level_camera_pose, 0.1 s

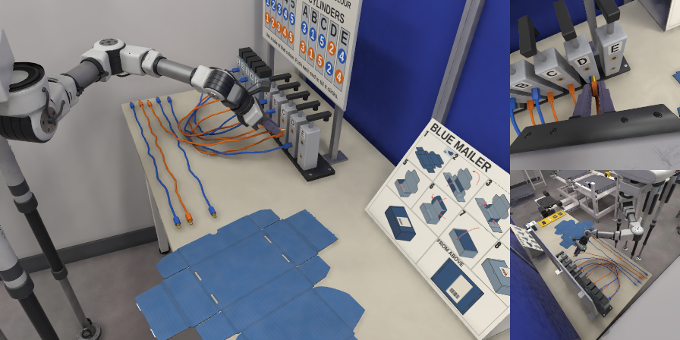R 58 713 1069, 68 72 16, 23 0 -97, 14. Base. Camera 847, 0 63 78, 100 0 0
R515678517568572516523500403014 B500500500

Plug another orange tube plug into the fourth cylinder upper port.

R517682519565571525535501406000
